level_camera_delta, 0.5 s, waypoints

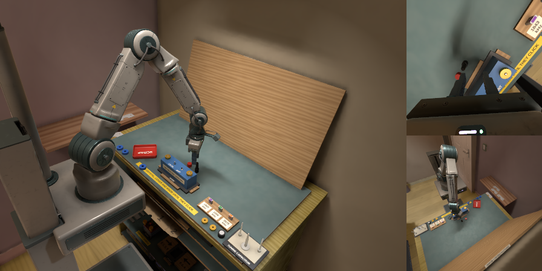R 16 769 956, 0 100 1, -22 1 -97, 37. Base. Camera 1700, 4 56 83, 100 -7 0

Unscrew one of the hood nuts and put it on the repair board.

R486501455500630501500
